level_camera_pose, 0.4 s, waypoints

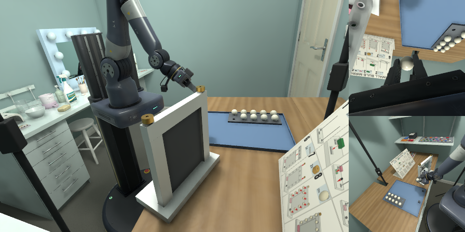R 79 243 687, 68 67 -30, 9 33 94, 28. Base. Camera 454, -5 43 90, 99 12 0
R520561422568567470509533594028 B500500500

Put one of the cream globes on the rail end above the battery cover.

R503553403571538440542545579000
